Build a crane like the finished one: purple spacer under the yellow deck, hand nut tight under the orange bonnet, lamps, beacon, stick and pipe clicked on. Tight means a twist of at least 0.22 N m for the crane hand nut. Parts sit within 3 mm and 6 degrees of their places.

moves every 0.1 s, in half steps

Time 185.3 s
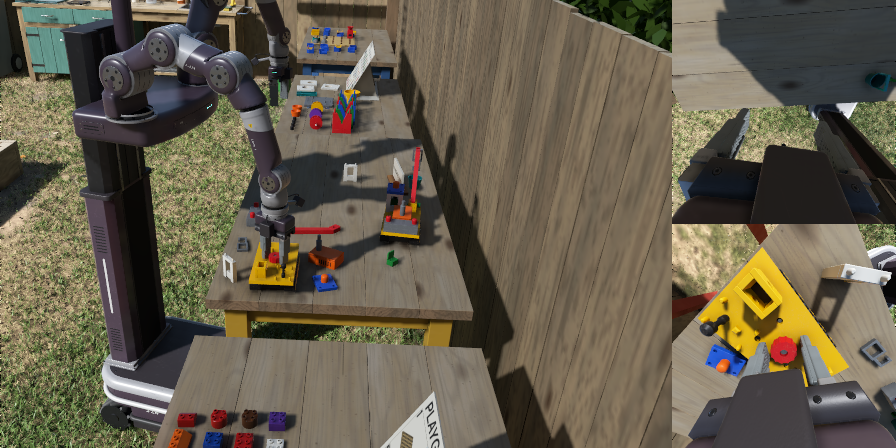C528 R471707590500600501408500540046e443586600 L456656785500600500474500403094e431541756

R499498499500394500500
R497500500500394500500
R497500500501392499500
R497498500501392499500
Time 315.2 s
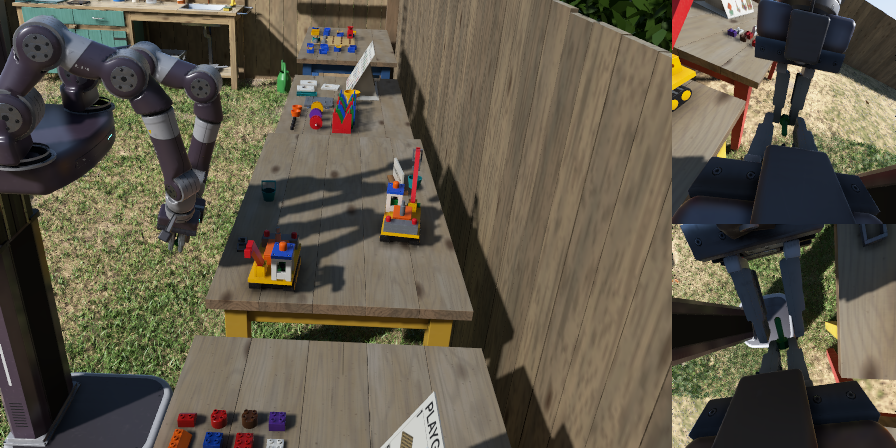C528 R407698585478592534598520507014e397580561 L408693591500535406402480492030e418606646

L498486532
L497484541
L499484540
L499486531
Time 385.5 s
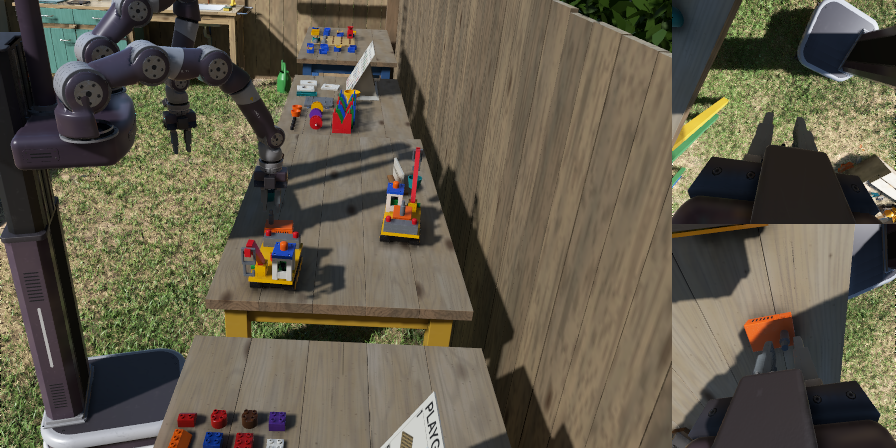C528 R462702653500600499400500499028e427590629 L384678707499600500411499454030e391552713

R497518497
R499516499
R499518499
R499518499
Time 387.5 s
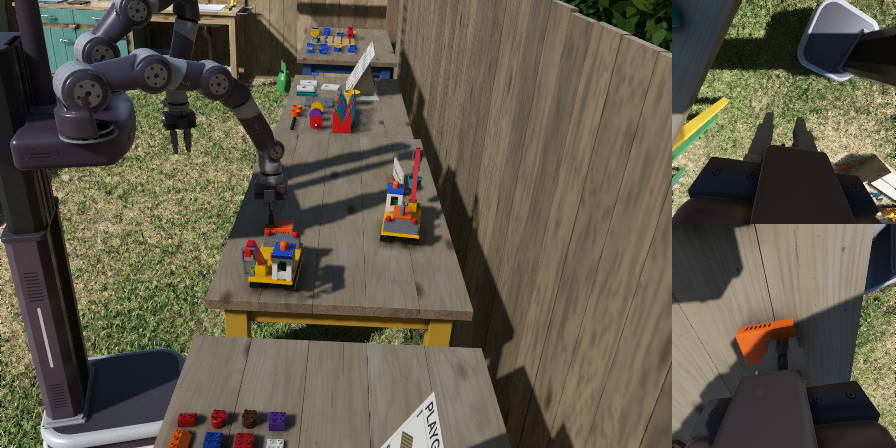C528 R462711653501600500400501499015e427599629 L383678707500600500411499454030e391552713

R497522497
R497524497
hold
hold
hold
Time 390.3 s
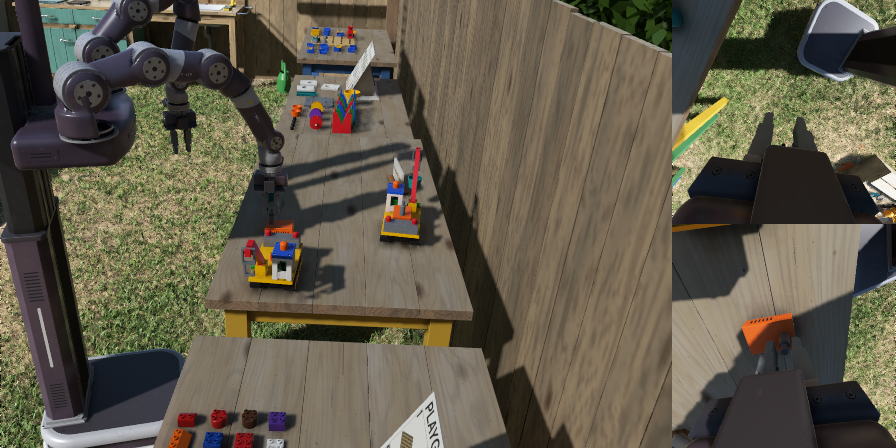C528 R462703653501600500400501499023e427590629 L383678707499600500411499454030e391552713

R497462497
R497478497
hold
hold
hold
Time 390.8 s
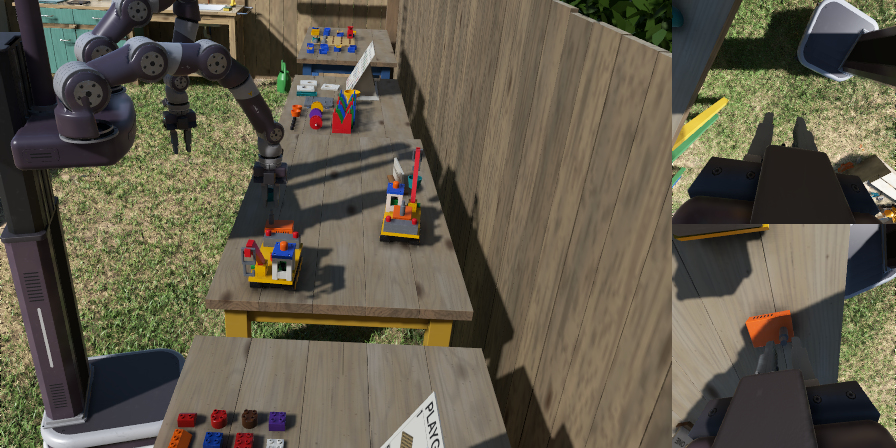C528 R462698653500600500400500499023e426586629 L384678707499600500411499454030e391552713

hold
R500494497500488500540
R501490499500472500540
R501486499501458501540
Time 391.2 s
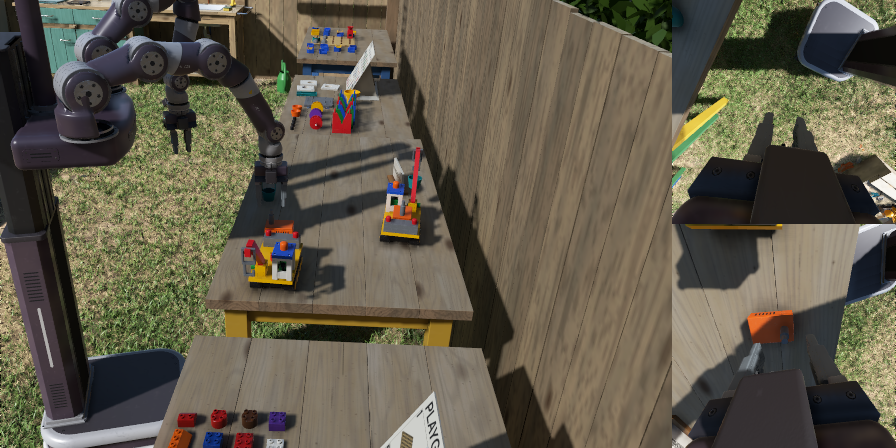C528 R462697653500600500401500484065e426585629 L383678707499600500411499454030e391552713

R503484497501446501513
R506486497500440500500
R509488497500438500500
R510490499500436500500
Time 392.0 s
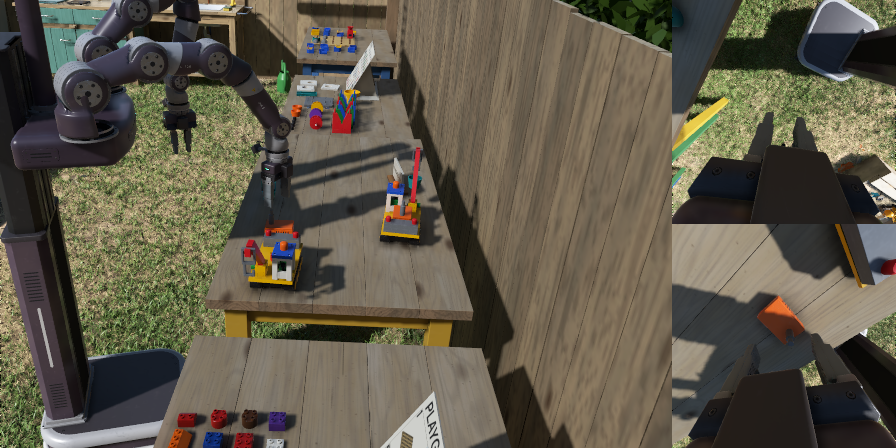C528 R467694653500600500456500410074e427585627 L384678707499600500411499454030e391552713

R511504498500436500500
R509508497500440500500
R504514499500448500500
R501520499500466500500
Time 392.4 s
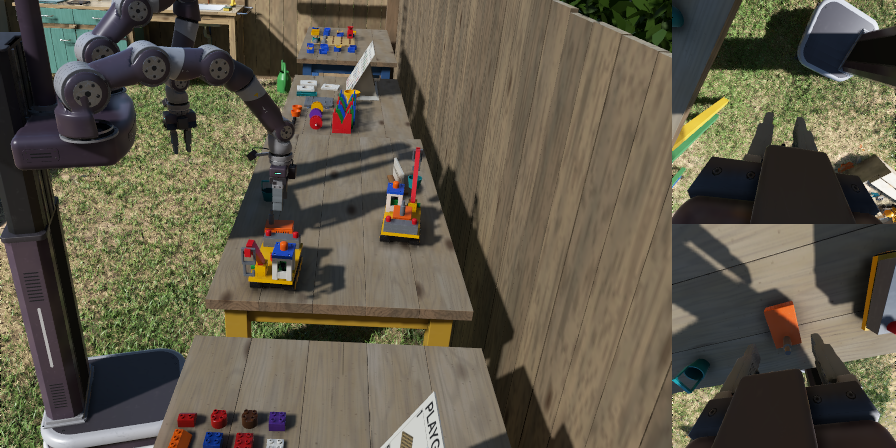C528 R469697653499600500497500400074e428589627 L384678707499600500411499454030e391552713

R500522497501484499500
R500514497
R497504497
hold
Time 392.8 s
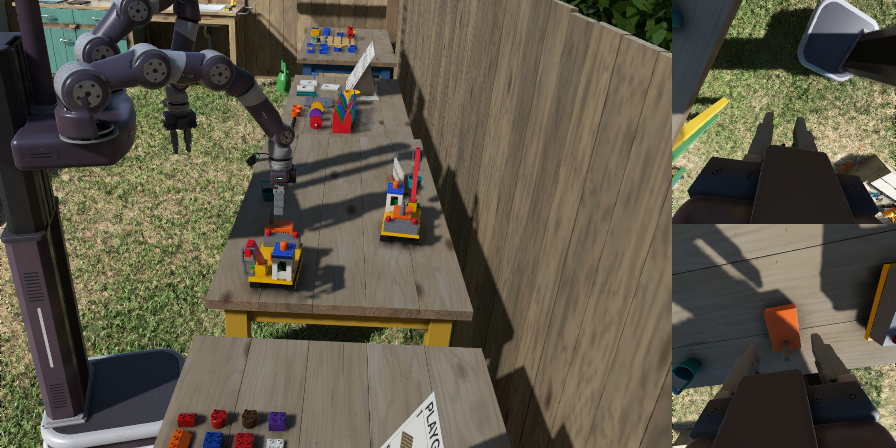C528 R469700653500600500501500400074e428592627 L384678707499600500411499454030e391552713

hold
R499498499
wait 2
R499516499
R497536500
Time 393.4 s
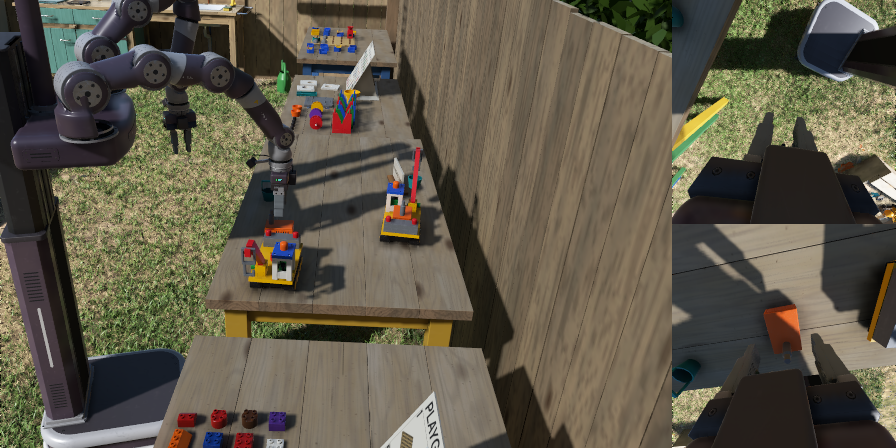C528 R469702653500600500501500400074e428593627 L383678707499600500411499454030e391552713

R496546498
R499548499
R499550499
R497546497
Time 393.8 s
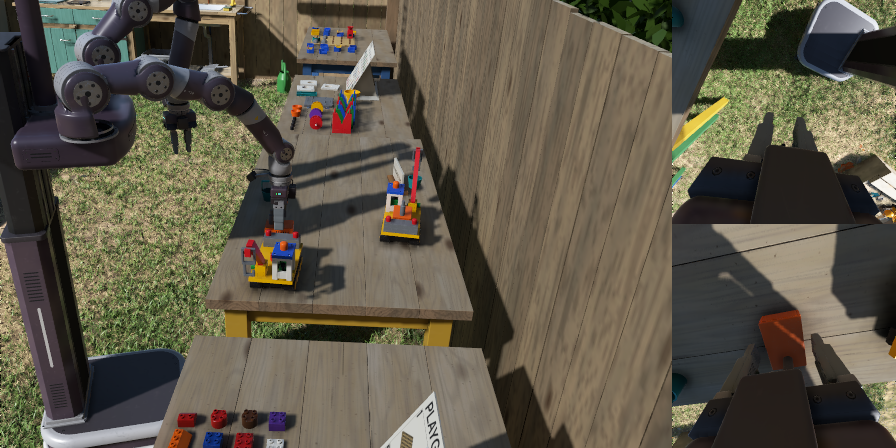C528 R469714653499600500501500400074e428605627 L384678707499600500411499454030e391552713

R499536499
R499526499
R497514497
hold
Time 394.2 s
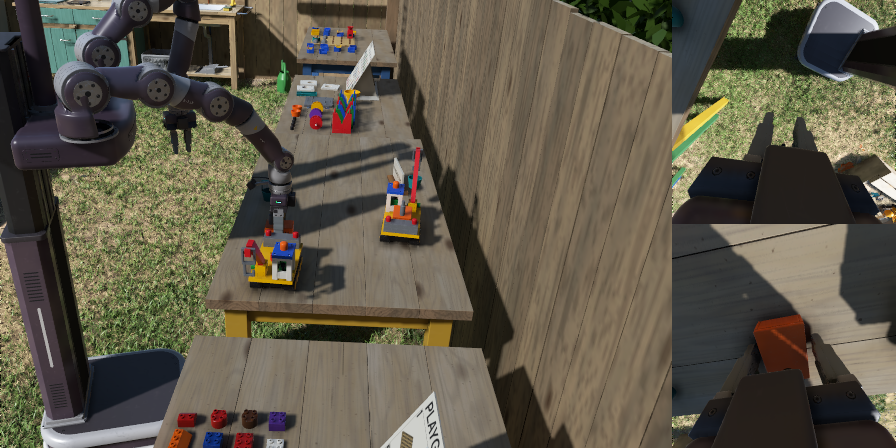C528 R469719653500600500501500400074e427612626 L384678707499600500411499454030e391552713

hold
hold
hold
R499498499500500500460
R499498499500500500460
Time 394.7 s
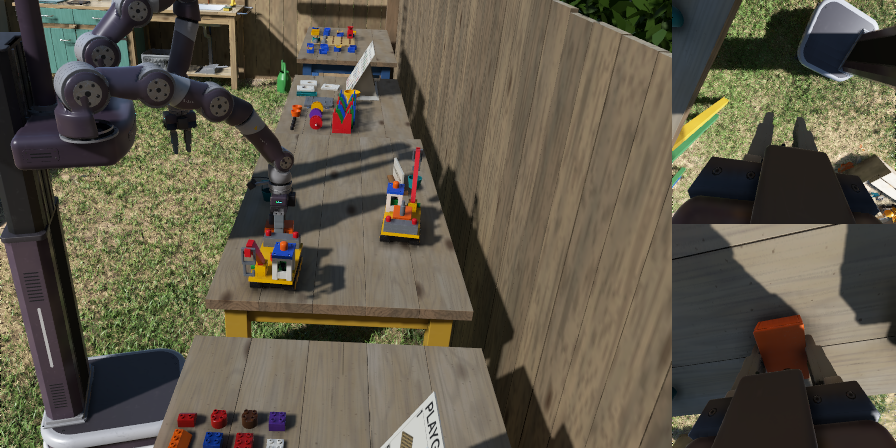C528 R469719653500600500501500400055e427612626 L384678707499600500411499454030e391552713

R499496499500500500460
R499496499500500500490
R499498499500500500490
R499498496500500500490
hold
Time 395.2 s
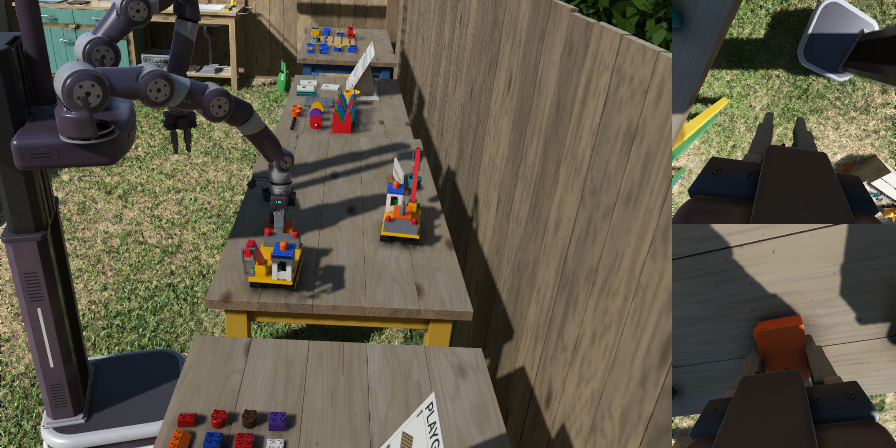C528 R469719653500600500501500400055e427612626 L384678707499600500411499454030e391552713

R499498499
hold
hold
hold
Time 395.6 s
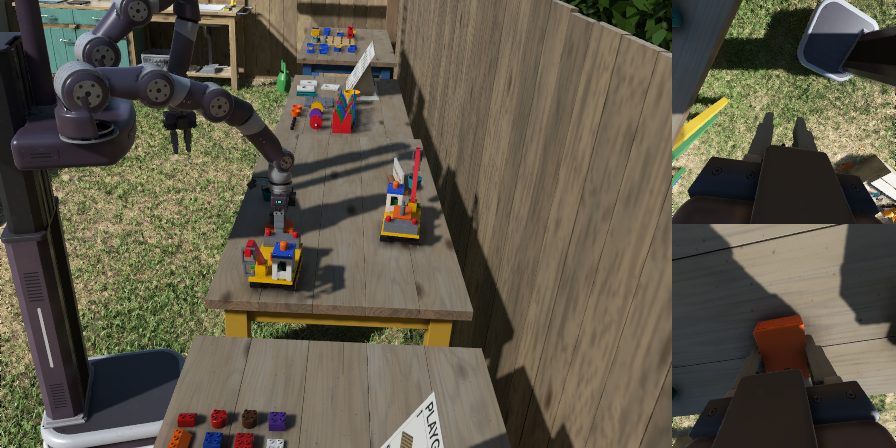C528 R469719653500600500501500400055e427612626 L384678707499600500411499454030e391552713

R497476497
R499452496500504500500
R499434487500520500500
R499424476500536500500
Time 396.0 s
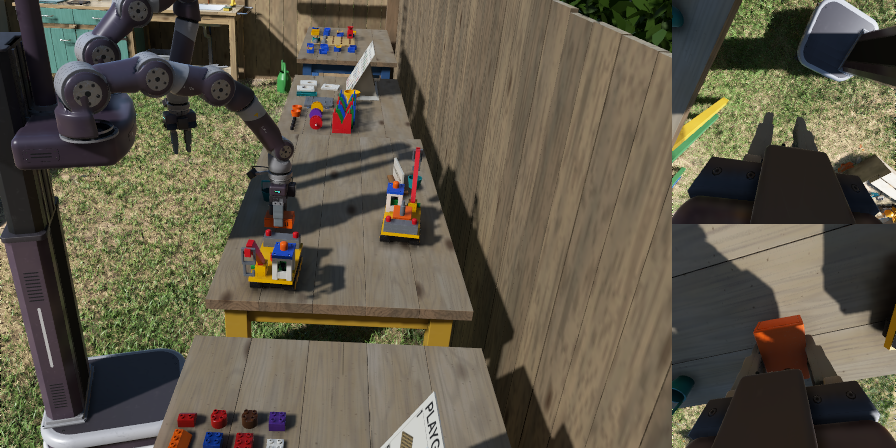C528 R469708651501600500490501400055e428601627 L384678707499600500411499454030e391552713

R500422456499552501500
R503428436499562501500
R502438424499566501500
R504450419499570501500
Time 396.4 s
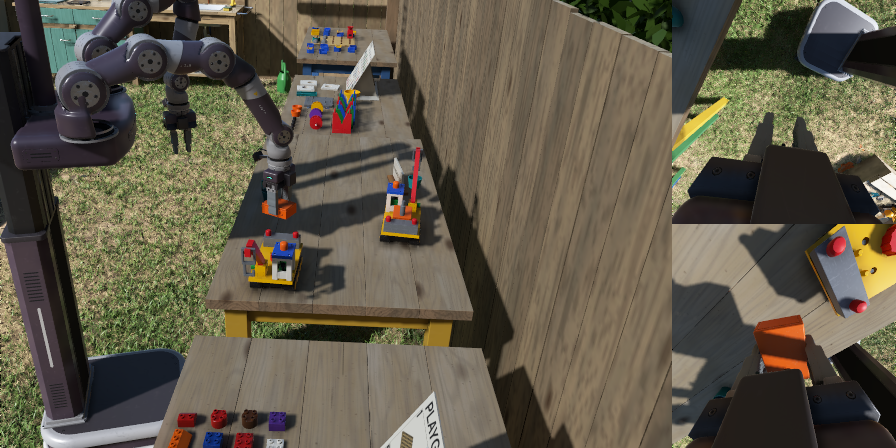C528 R470693638500600500447501415055e431583620 L383678707499600500411499454030e391552713

R504460417499570501500
R505466415499570501500
R504470414500568500500
R503472412500568500500
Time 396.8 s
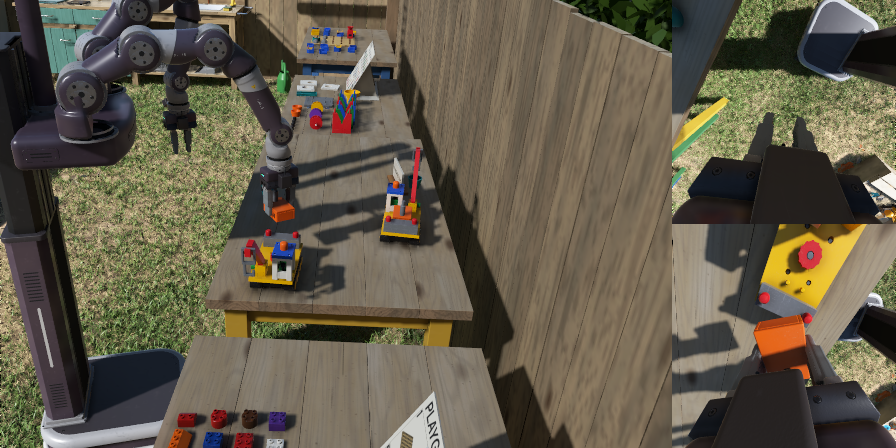C528 R471686620500600501412501453055e432573609 L384678707499600500411499454030e391552713

R504474408499568501500
R506478404499566501500
R506486404499560501500
R504498411499550501500
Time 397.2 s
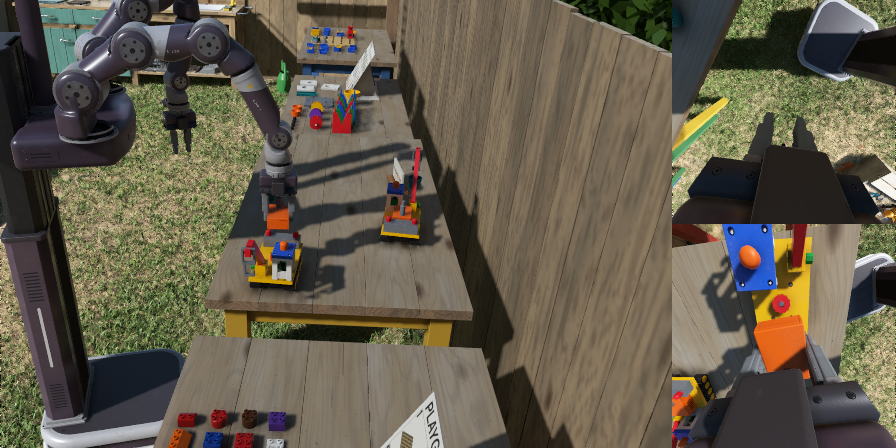C528 R473683599500600501400500499055e434568596 L384678707499600500411499454030e391552713

R502526443499530499500
R499552476499512499500
R500554494
R500544500
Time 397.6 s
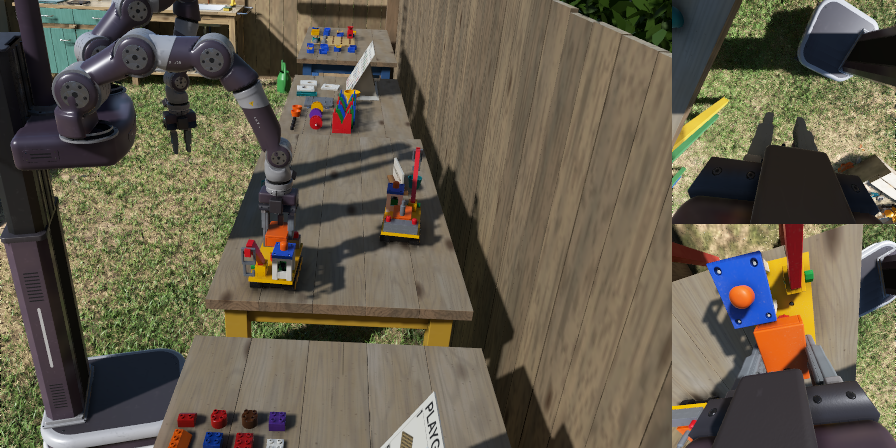C528 R473693594500600500400500508055e436575591 L384678707499600500411499454030e391552713

R497524500
hold
hold
hold
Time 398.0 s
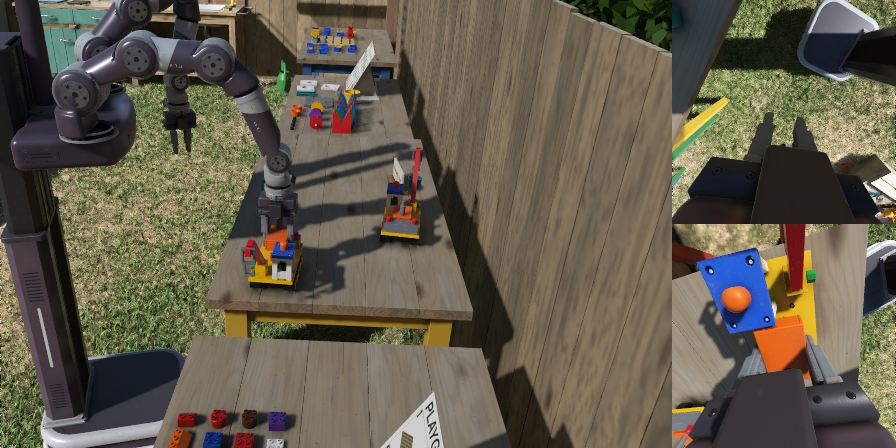C528 R473695594500600500400500508055e437578591 L383678707499600500411499454030e391552713

hold
hold
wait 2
R497512503
R496526507
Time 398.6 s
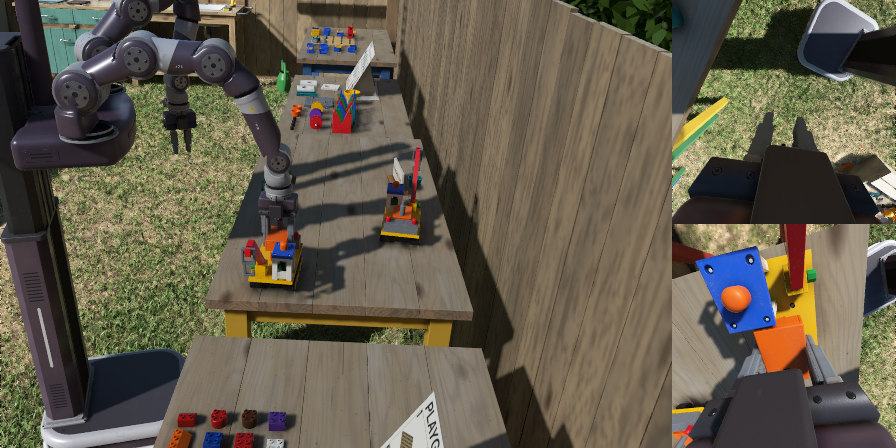C528 R473696594500600500400500508055e437579591 L384678707499600500411499454030e391552713

R497526506
R499520501
hold
R496500498501500501500
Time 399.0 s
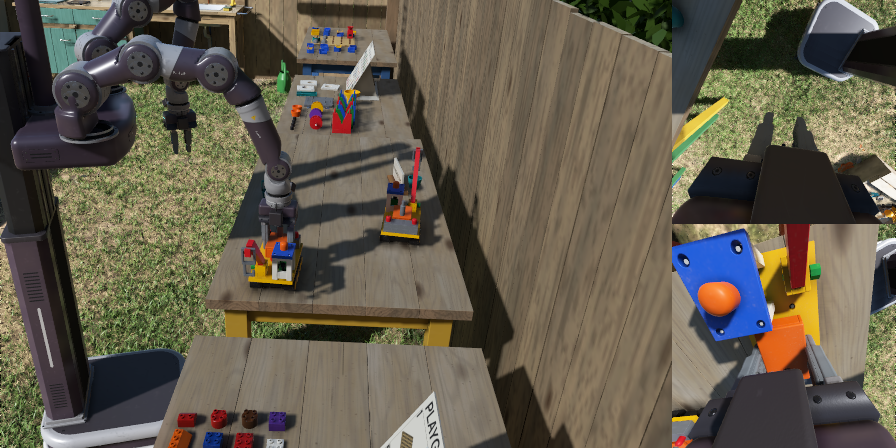C528 R473701595500600500400500508055e438583592 L384678707499600500411499454030e391552713

hold
hold
hold
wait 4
R499498501
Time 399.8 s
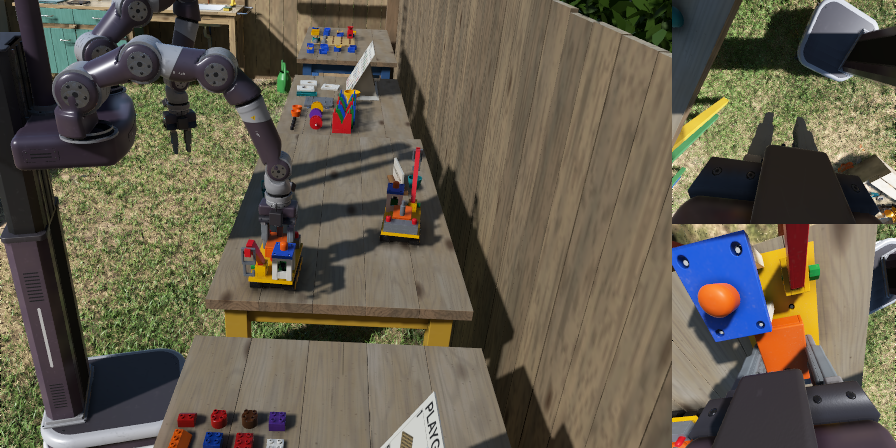C528 R472701595499600501400499508055e438583592 L384678707499600500411499454030e391552713

hold
hold
hold
R499504499500498497500
R496510498
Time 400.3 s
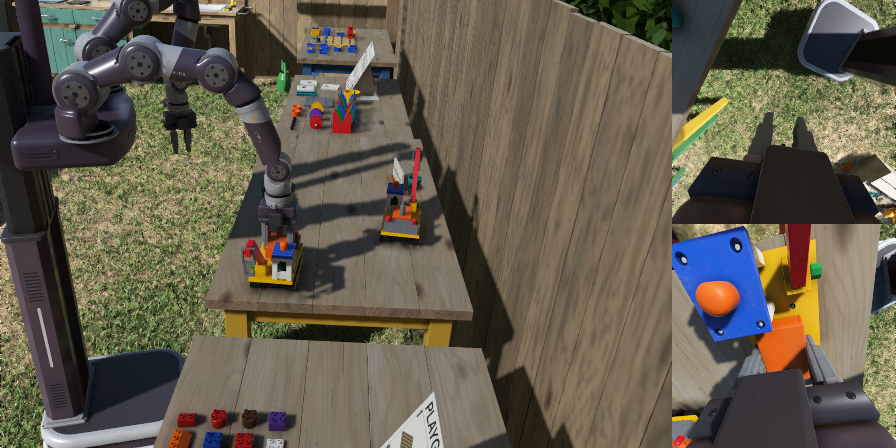C528 R473702595500600501400500507055e438583592 L384678707499600500411499454030e391552713

R496512498
R499510499
R499506499
hold
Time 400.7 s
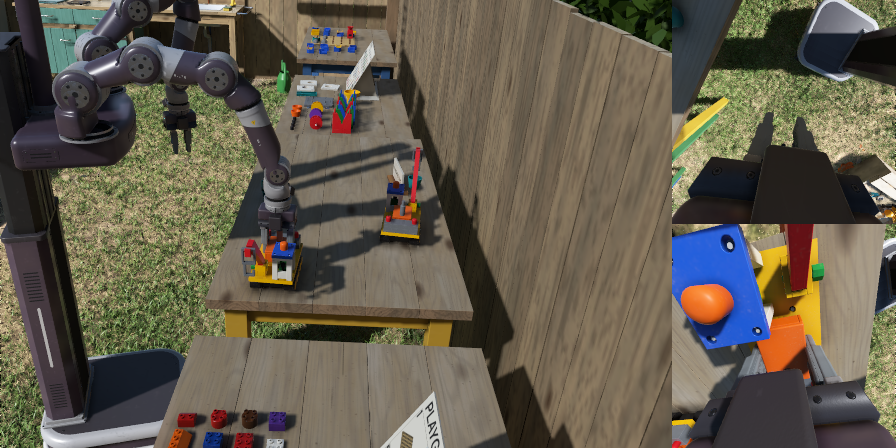C528 R472704595500600501400500507055e438586592 L384678707499600500411499454030e391552713

hold
hold
R499504501
R499510501
R499506499500498500500
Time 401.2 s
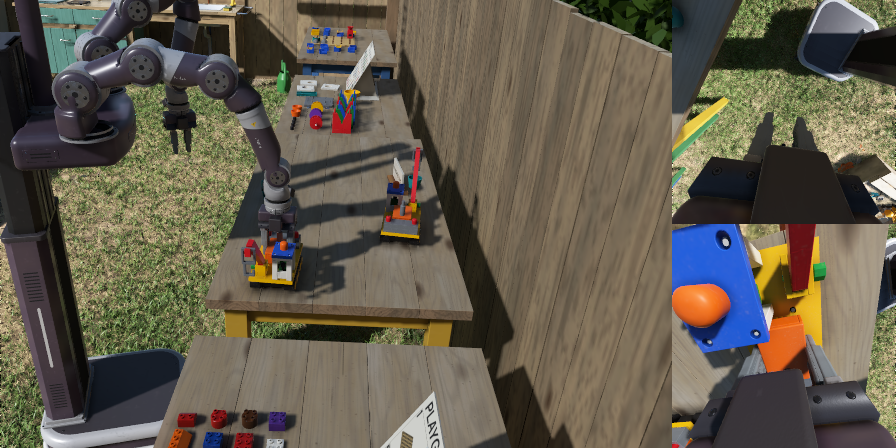C528 R472705595500600501400500507055e438587592 L384678707499600500411499454030e391552713

R499502499500498500510
R497498500500500500508
R497498500
hold
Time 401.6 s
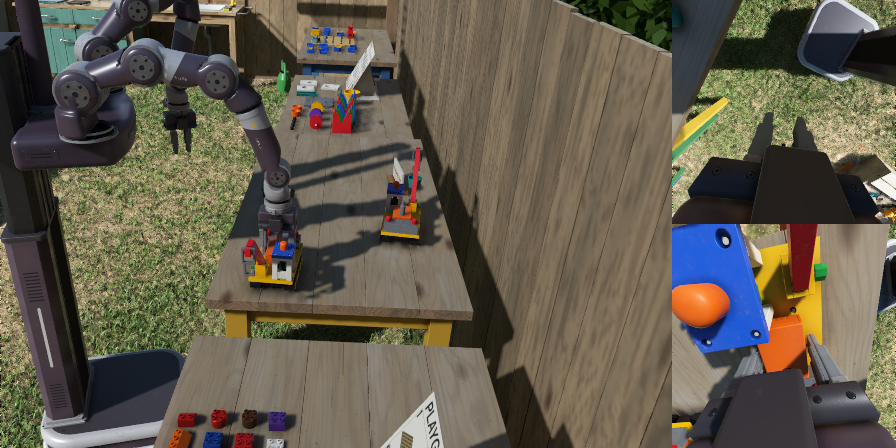C528 R472706595500600500400500507063e439587592 L384678707499600500411499454030e391552713

R499496499
R499488499
R497478500
R497468500
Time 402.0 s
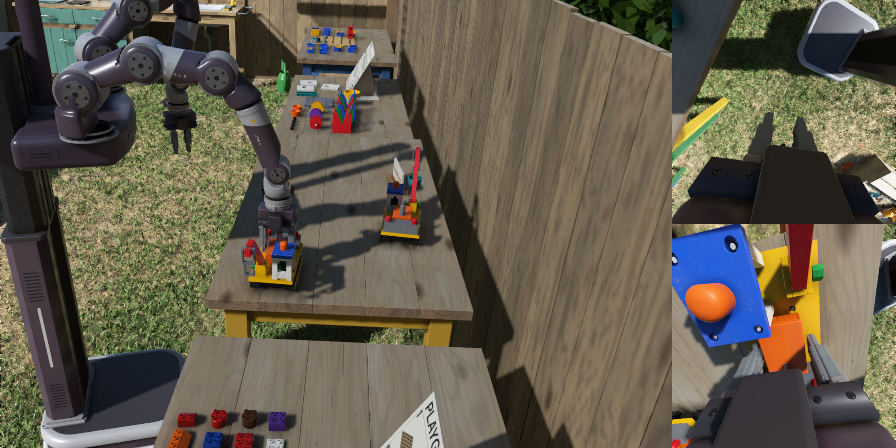C528 R472702595500600500400500507063e438585592 L384678707499600500411499454030e391552713

R499462499
R499466499
R497472500
R497482500
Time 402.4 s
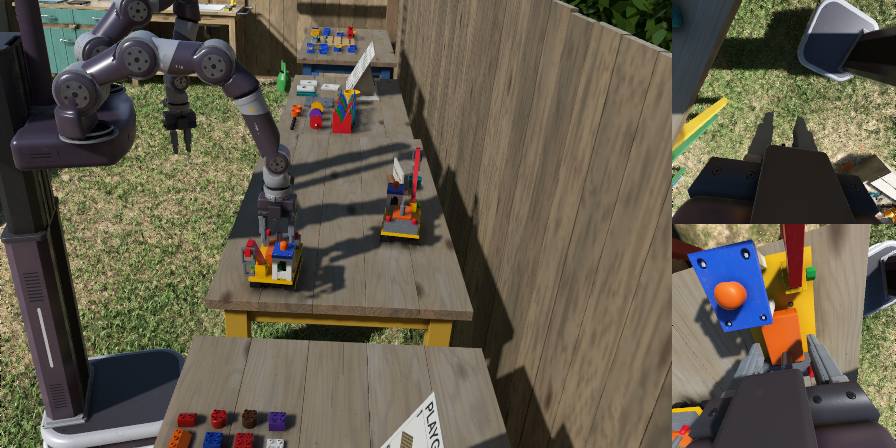C528 R472696595500600500400500507063e437579592 L384678707499600500411499454030e391552713

hold
hold
hold
hold
R499478499
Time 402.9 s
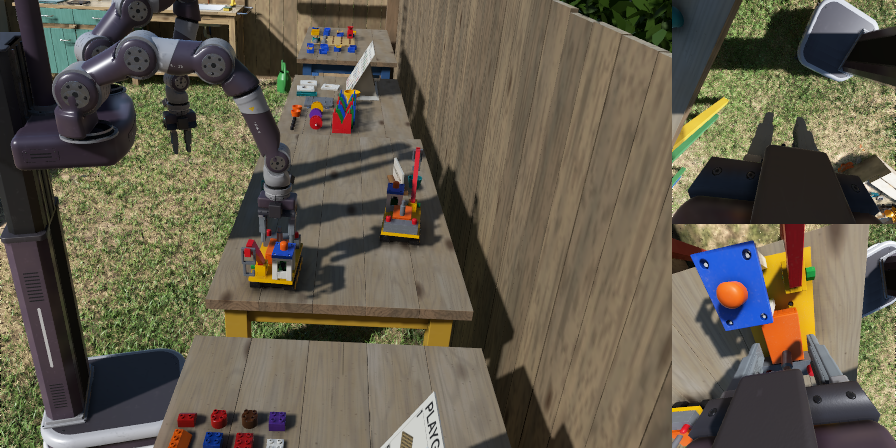C528 R472695595500600500400500507063e437578592 L384678707499600500411499454030e391552713

R499456499
R497434500
R497420500
R499410501
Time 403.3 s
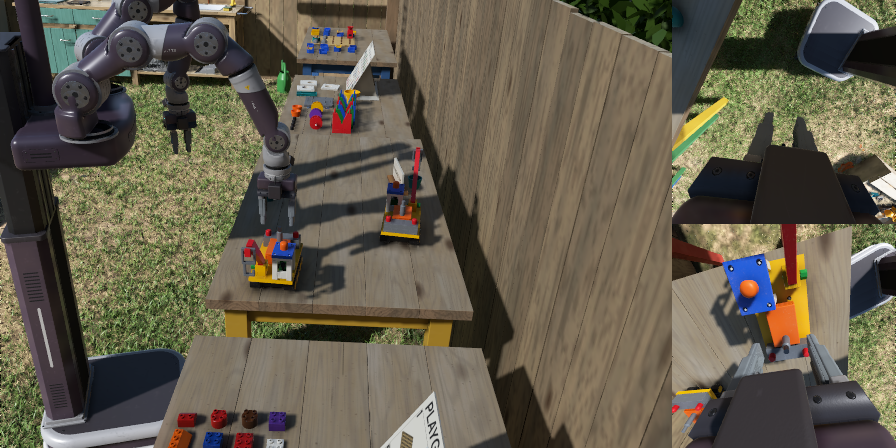C528 R472680595501600500400501507063e434567591 L384678707499600500411499454030e391552713

R499406501
R499410499
R499422499
R499440499
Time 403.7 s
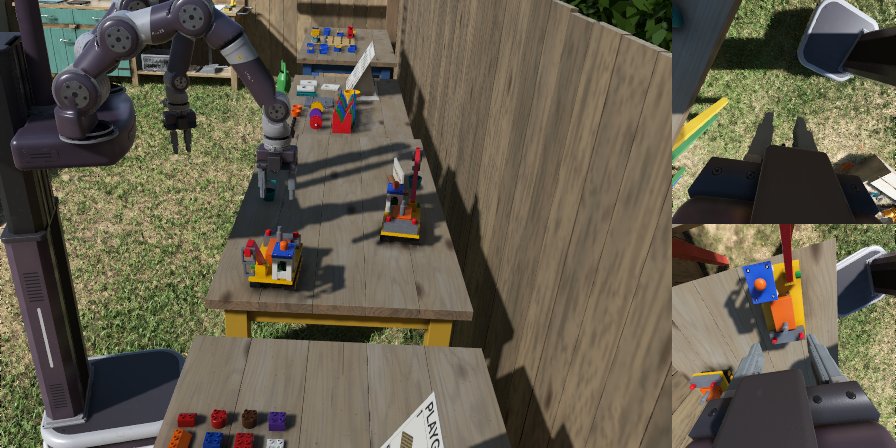C528 R472662595501600500400501507063e427553591 L383678707499600500411499454030e391552713

R497460500
R497480500
R499492499
hold
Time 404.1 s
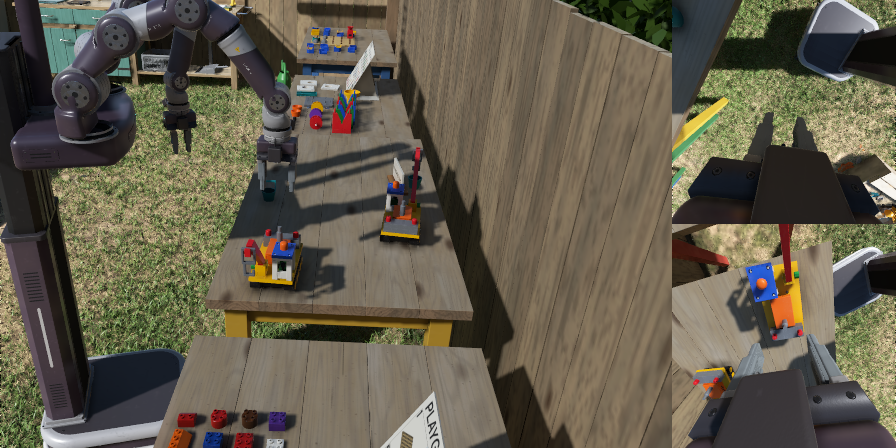C528 R472658595500600500400500507063e425550591 L384678707499600500411499454030e391552713

hold
hold
R497498500 B500498494
B500495484
B501492473
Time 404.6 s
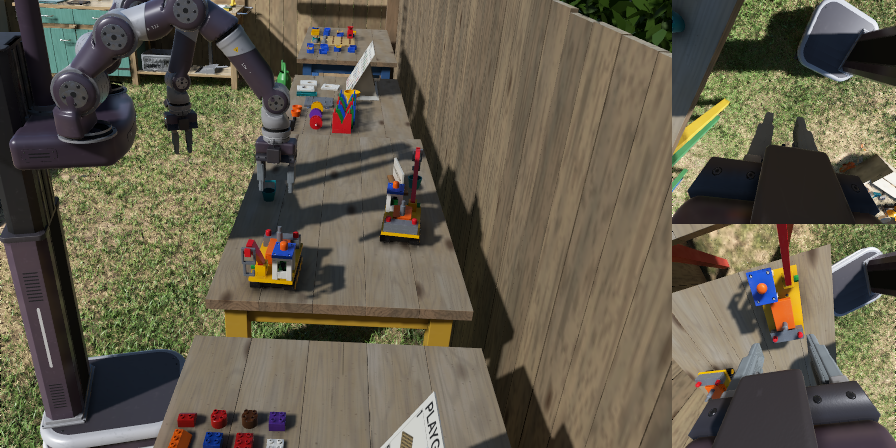C528 R472658592500600500400500509063e424550588 L385679705500600499410499456030e394552711

B501488462
B501485452
B501482444
B501480436
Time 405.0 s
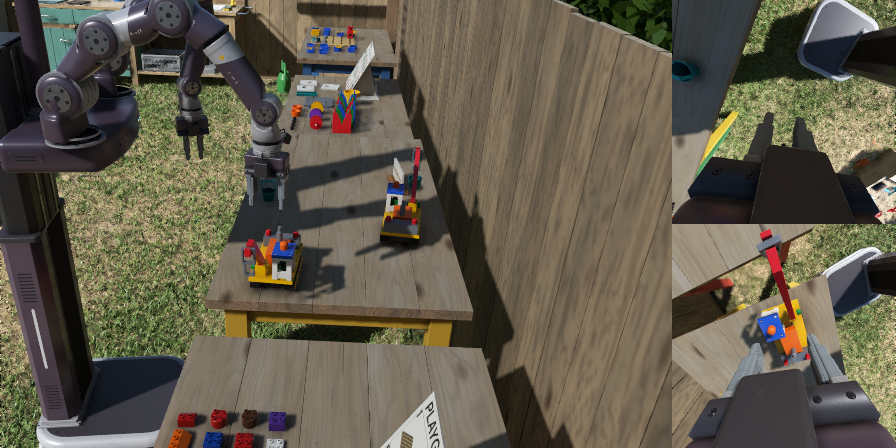C528 R468658567500600500403500523063e420550569 L398678691499600500405499469030e407552696

B501478431
B500477426
B500476424
B501476423
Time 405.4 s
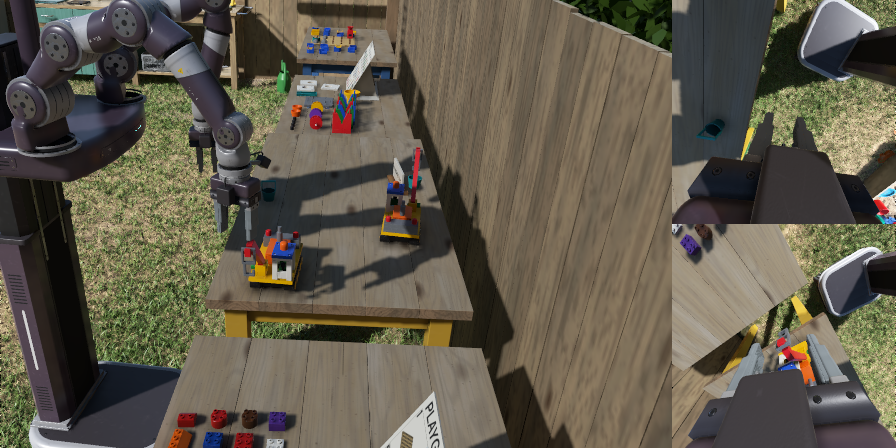C528 R454658529500600500410500544063e408550542 L414678666499600500400499491030e423552668

B501476424
B500477426
B500478431
B501480437
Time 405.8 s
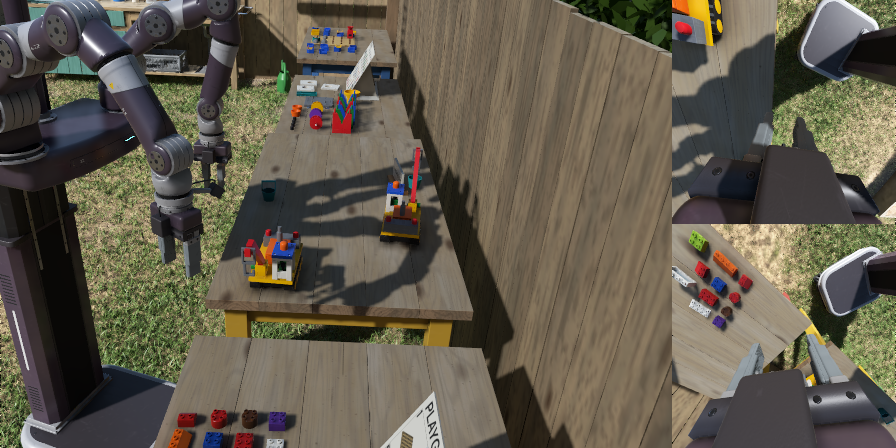C528 R431658494500600501422500563063e389550518 L423678637499600500401499514030e433552638

B501483444
B501486453
B501488463
B500491473
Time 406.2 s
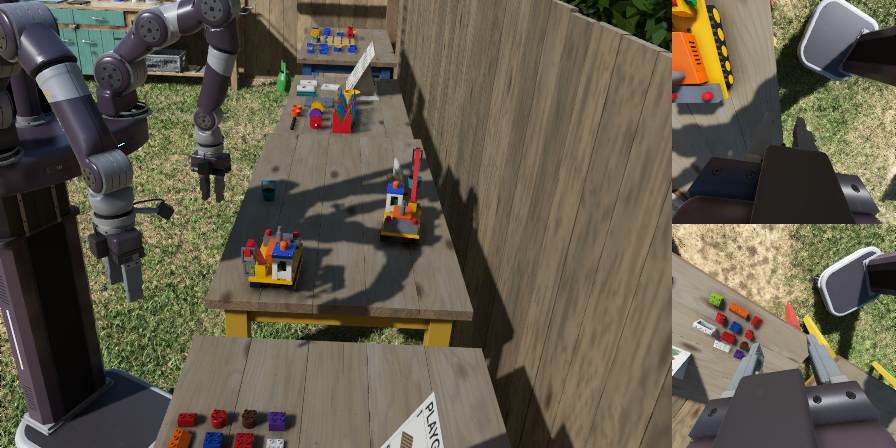C528 R412658475500600501433500574063e375550505 L426678617499600500404499528030e436552616

B500495483
hold
hold
hold
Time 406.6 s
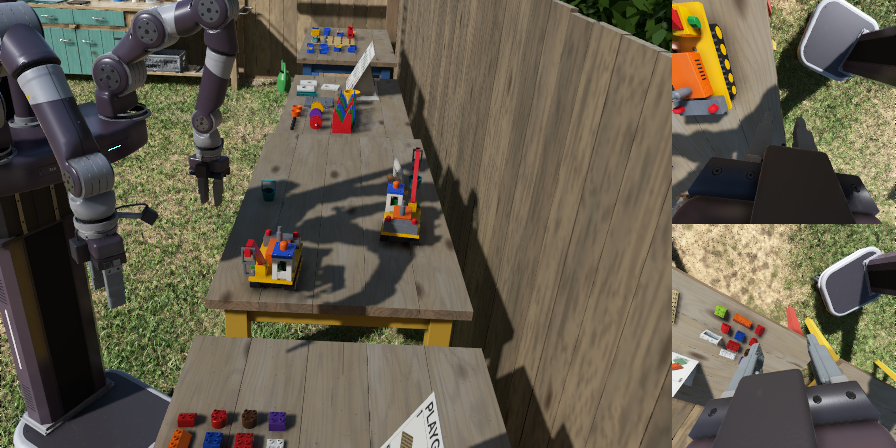C528 R408658472500600500435500576063e372550503 L426678614499600500405499531030e436552612

hold
hold
hold
R489488488 L501496501499486496538
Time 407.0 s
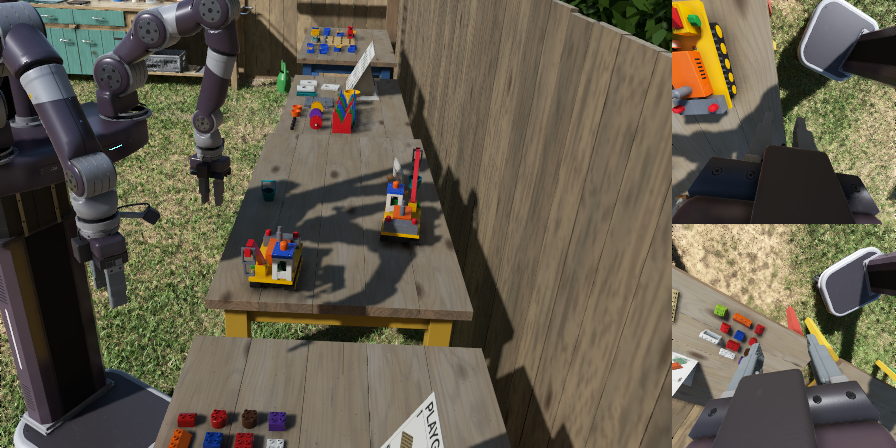C528 R408658472500600500435500576063e372550503 L426678614499600500405499531030e436552612

R481480474e495496494 L505492506500470492500e489494502
R470486457 L508490509499454487500
R461496444e491504481 L511490509498444483500e483494502
R461504441e481512465 L517490512498438483500e490498498
